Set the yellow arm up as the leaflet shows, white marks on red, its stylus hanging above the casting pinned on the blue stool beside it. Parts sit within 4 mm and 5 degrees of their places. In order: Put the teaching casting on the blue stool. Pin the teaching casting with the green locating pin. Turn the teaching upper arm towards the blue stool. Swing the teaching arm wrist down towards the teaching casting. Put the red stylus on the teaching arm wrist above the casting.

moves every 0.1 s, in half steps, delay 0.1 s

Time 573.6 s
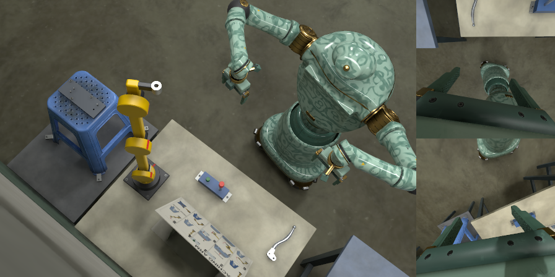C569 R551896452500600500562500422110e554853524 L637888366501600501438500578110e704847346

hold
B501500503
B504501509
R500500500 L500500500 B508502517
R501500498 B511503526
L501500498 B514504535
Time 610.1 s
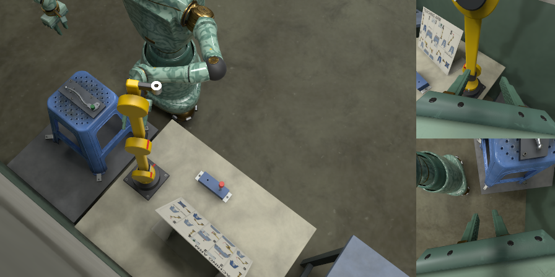C569 R364911530509599494447500415030e338869602 L452895405488542410401502515066e530858458

L540470441474496505500e527516502
L530480457480498503500e518512501
L515488477487498502500
hold
L500498500500500500500
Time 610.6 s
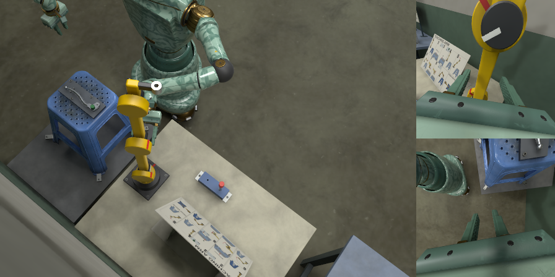C569 R364911530509599494447500415030e338869602 L462888390489521403401500511066e537861459

hold
hold
hold
L499500483
L496500463
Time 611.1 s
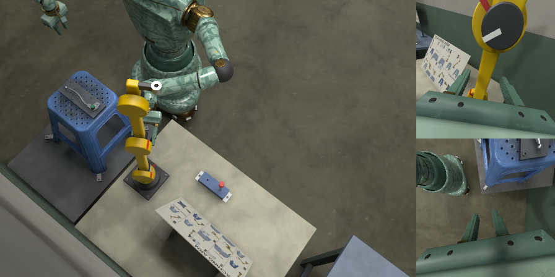C569 R364911530509599494447500415030e338869602 L461888390489521403401500511066e537862459

L495500453
L494500450
L494500457
L495498467499500502500
L497498482
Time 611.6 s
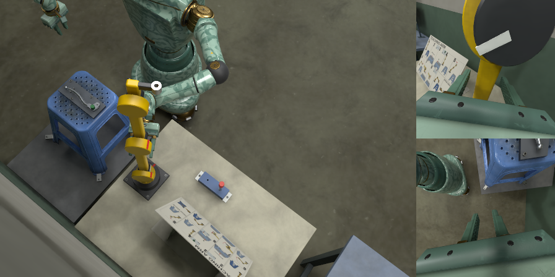C569 R364911530509599494447500415030e338869602 L460888377490521403401500511066e532863457

hold
hold
L501498502500500500460
L502498501500500500460
L502498501500500500460
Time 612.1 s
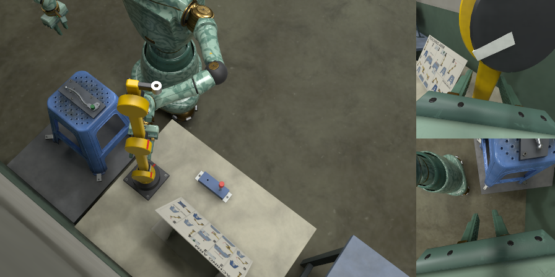C569 R364911530509599494447500415030e338869602 L460888376490521403401500511042e531863457

L502498501500500500490
L502498501500500500490e498490501
L502498501500500500490e498492501
hold
hold
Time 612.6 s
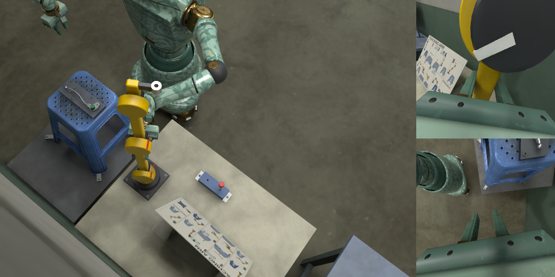C569 R364912530509599494447500415030e338869602 L460888375489521403401500511038e531862457

hold
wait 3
L499498502500510500500
L499498502500520500500
L500498500500528500500
L500500500500532500500
